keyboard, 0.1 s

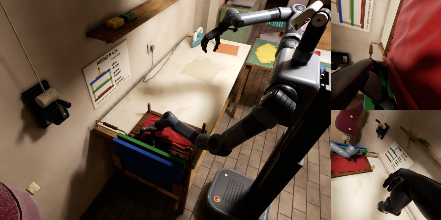R 282 625 1206, 0 100 0, -99 0 -12, 40, tips 17 19 124, 26 75 125, 6 75 125, -15 75 121. L -123 1005 770, -30 79 -54, 92 8 -39, 71, tips 17 13 122, 29 -105 124, 6 -44 75, -13 -40 67. Base. Camera 1885, 0 69 73, 100 0 0

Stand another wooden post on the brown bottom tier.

L> d2 s1 x1
